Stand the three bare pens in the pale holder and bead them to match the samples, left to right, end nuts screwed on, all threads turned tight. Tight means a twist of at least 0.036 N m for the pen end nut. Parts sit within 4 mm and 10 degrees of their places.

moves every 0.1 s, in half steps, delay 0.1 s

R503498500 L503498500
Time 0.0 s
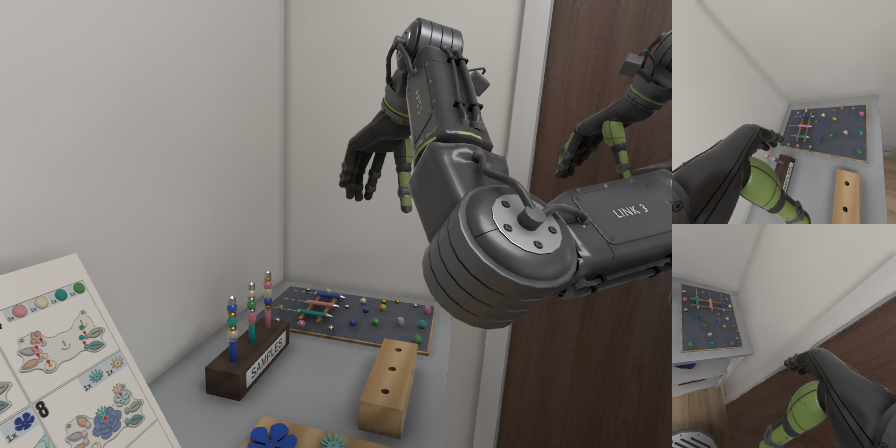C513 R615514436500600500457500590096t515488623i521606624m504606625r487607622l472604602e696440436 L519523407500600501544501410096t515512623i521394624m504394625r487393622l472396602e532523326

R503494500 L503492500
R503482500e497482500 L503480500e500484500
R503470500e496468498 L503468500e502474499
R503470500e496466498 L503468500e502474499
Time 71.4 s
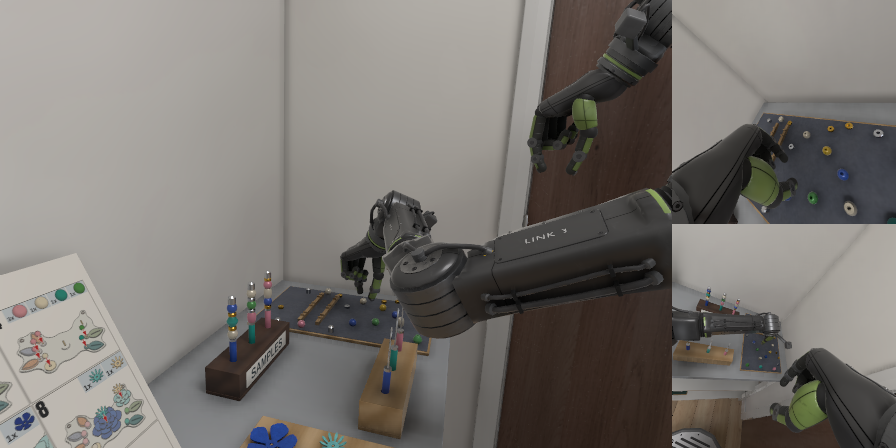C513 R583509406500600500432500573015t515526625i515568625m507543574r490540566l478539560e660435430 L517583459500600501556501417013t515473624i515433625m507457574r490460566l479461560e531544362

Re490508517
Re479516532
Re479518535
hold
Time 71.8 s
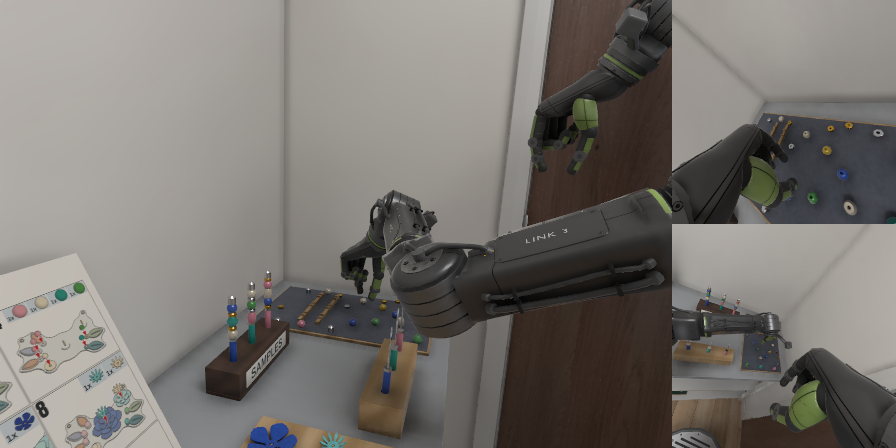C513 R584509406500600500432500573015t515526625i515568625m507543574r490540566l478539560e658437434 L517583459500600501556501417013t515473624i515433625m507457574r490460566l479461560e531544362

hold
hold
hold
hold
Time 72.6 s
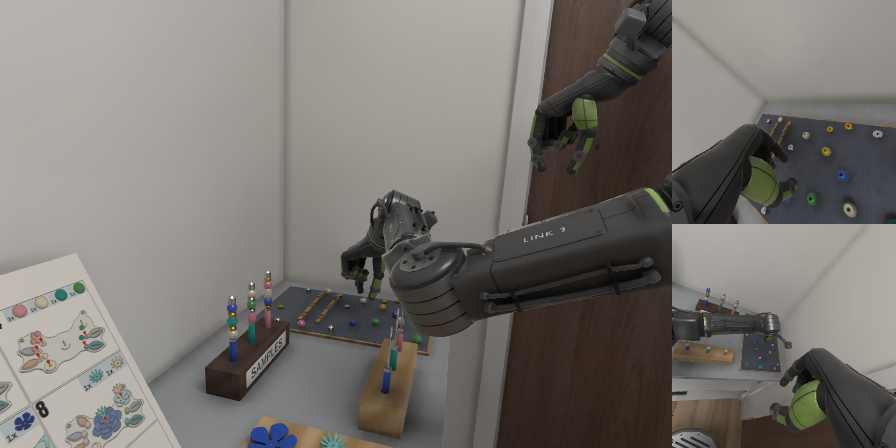C513 R584509407500600500432500574015t515526625i515568625m507543574r490540566l478539560e656438435 L517583460500600500555500416013t515473624i515433625m507457574r490460566l479461560e531544363

B505538458
B507546449
B509552443
B509553441
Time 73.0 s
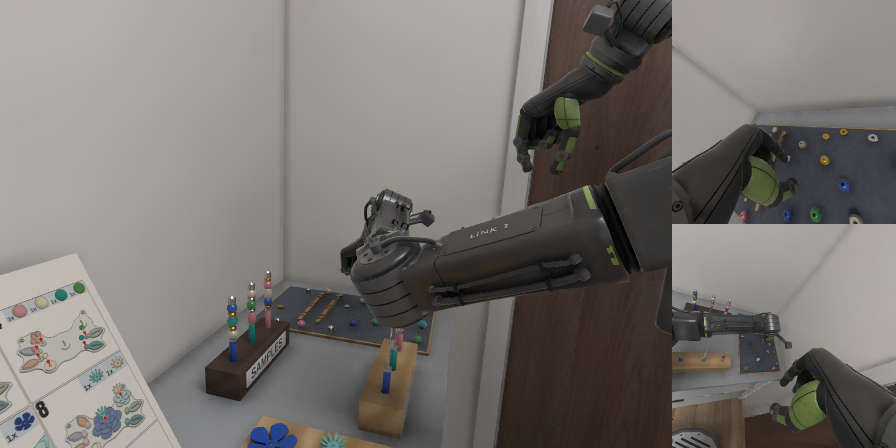C513 R575509404500600500443500582015t515526625i515568625m507543574r490540566l478539560e652438424 L517583465500600501543501410013t515473624i515433625m507457574r490460566l479461560e519544367

B508551442
B508546448
B507538457
B504528469
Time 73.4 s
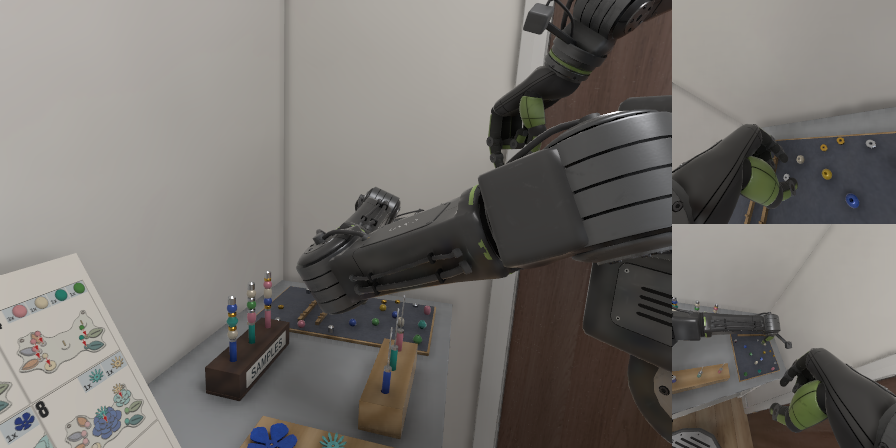C513 R565509403500600500456500590015t515526625i515568625m507543574r490540566l478539560e644438410 L517583473500600501529500404013t515473624i515433625m507457574r490460566l479461560e503543376

B502515482
hold
hold
hold
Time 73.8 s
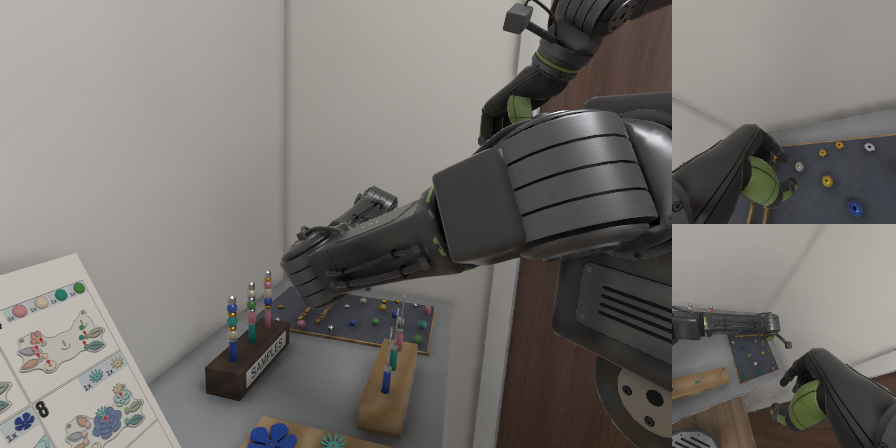C513 R562509403500600500462500592015t515526625i515568625m507543574r490540566l478539560e642438405 L518583476500600500523500403013t515473624i515433625m507457574r490460566l479461560e498543381

hold
hold
hold
hold
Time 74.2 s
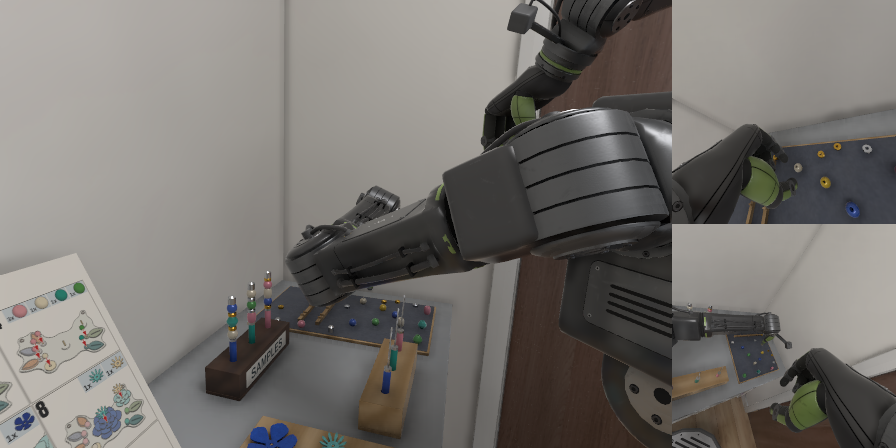C513 R563509403500600500462500592015t515526625i515568625m507543574r490540566l478539560e641438405 L519583476500600500523500403013t515473624i515433625m507457574r490460566l479461560e498544380

hold
hold
L502498499500510500500
L502500499500522500500
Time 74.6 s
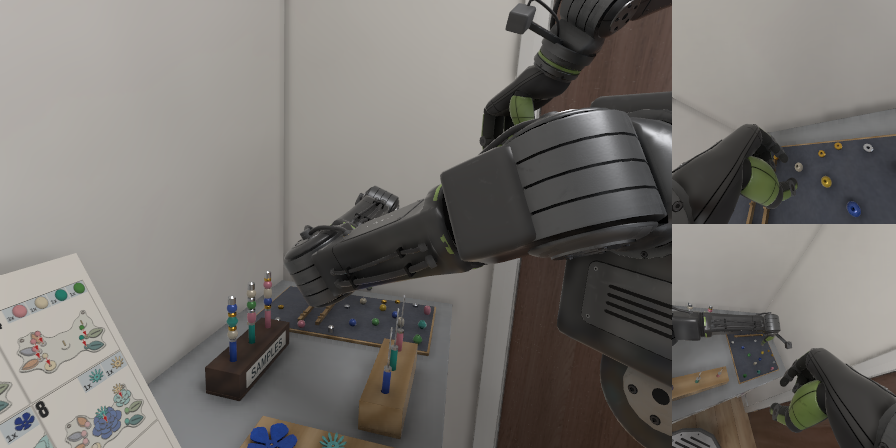C513 R562509403500600500462500592015t515526625i515568625m507543574r490540566l478539560e641438405 L518583476500600500523500403013t515473624i515433625m507457574r490460566l479461560e498544380

L499500498500528500500
L499500498500532500500
L500500500500534500500
L503500500500534500500
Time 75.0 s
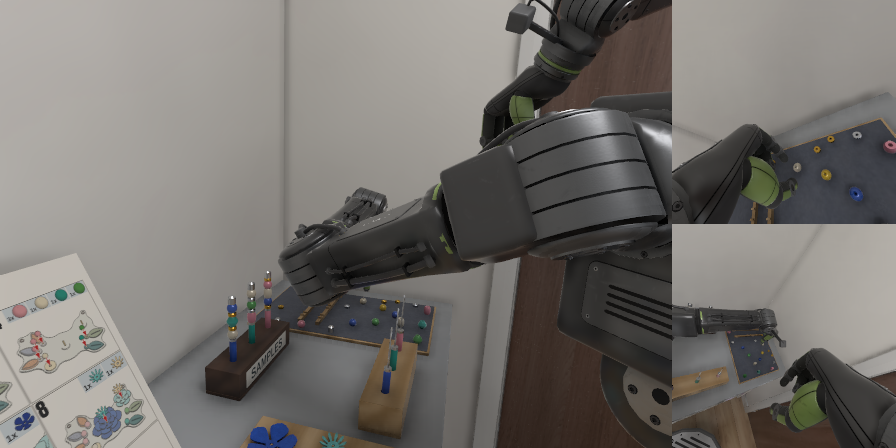C513 R562509403500600500462500592015t515526625i515568625m507543574r490540566l478539560e641438405 L518584476500600500500500400013t515473624i515433625m507457574r490460566l479461560e496543379

L502500499500532500500
L502502499500532500500
L502502499500534500500
L502500499500534500500
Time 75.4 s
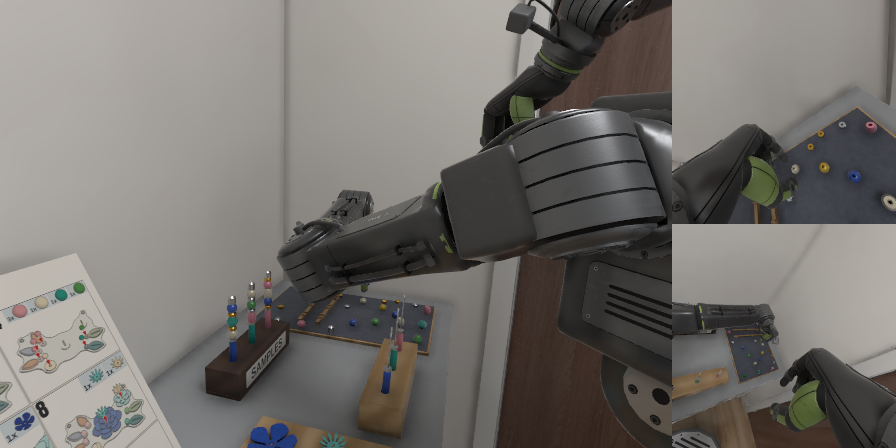C513 R562509403500600500462500592015t515526625i515568625m507543574r490540566l478539560e641438405 L518584476500600500478500402013t515473624i515433625m507457574r490460566l479461560e496542380

L502500499500534500500
L502500499500534500500
L500500497500534500500
L500500497500534500500
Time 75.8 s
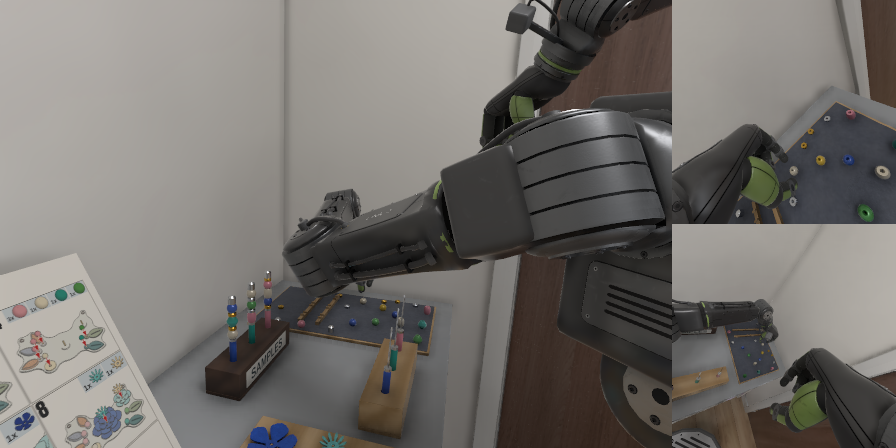C513 R562509403500600500462500592015t515526625i515568625m507543574r490540566l478539560e641438405 L518585476500600500451500413013t515473624i515433625m507457574r490460566l479461560e497540382

L502502499500534500500
L500500500500532500500
L502500499500526500500
L502500499500518500500
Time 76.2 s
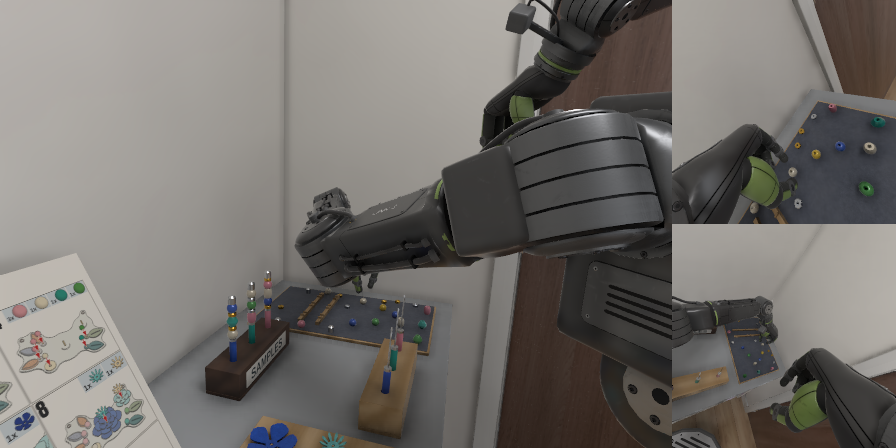C513 R562509403500600500462500592015t515526625i515568625m507543574r490540566l478539560e641438405 L517586476500600500431500427013t515473624i515433625m507457574r490460566l479461560e501538386

L502498499500510500500
hold
hold
hold
R496498498500498503500
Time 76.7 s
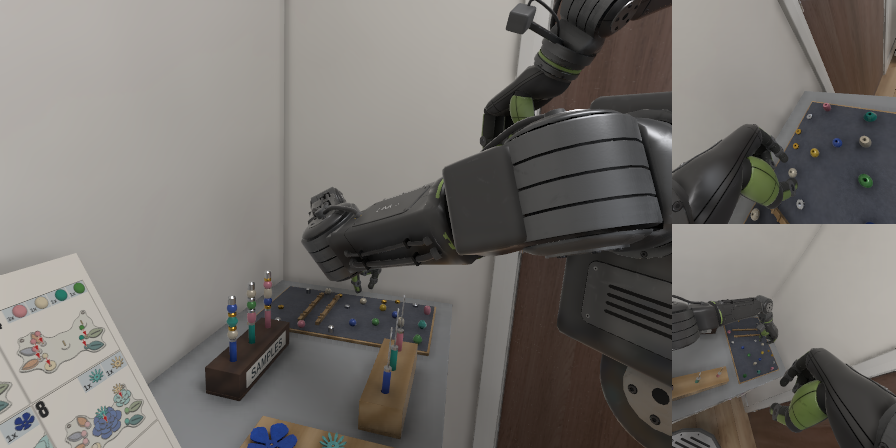C513 R562509403500600500462500592015t515526625i515568625m507543574r490540566l478539560e641438405 L517586476500600500427500432013t515473624i515433625m507457574r490460566l479461560e503537388

R483496500499490506500
R464492499501482512500
R444490498501472519500e487520537
R428484496500464524500e485530551
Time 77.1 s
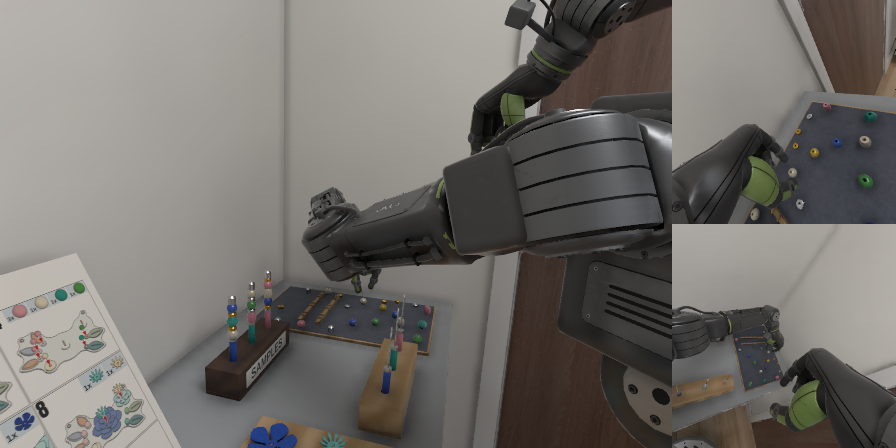C513 R556508403494600500453497588015t515526625i515568625m507543574r490540566l478539560e640439407 L517586476500600500427500432013t515473624i515433625m507457574r490460566l479461560e503537388

R418478493501458532500e484538556
R413470489504452536500e483544559
R409460484505448541500e483552562
R414454483507448544500e482560565
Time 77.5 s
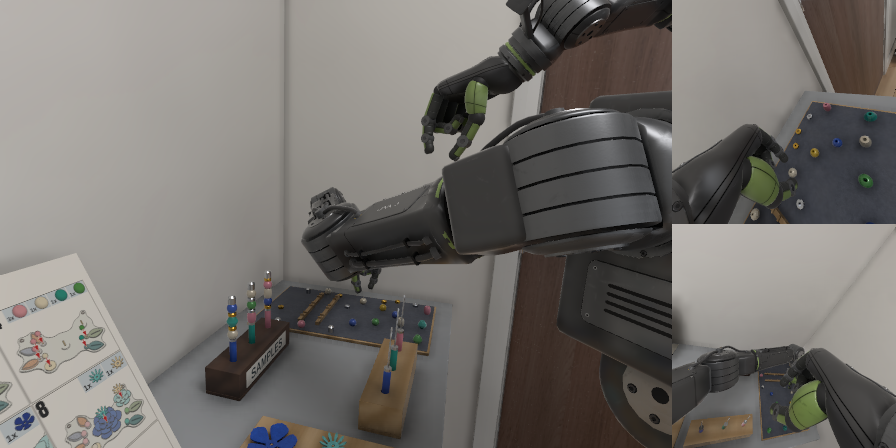C513 R536503402472596497429481568015t515526625i515568625m507543574r490540566l478539560e636446418 L517586477500600500427500432013t515473624i515433625m507457574r490460566l479461560e503537388

R423450482510448547500e484568563
R434446484512450548500e485572561
R447448489516454545500e487574557
R463452493517458544500
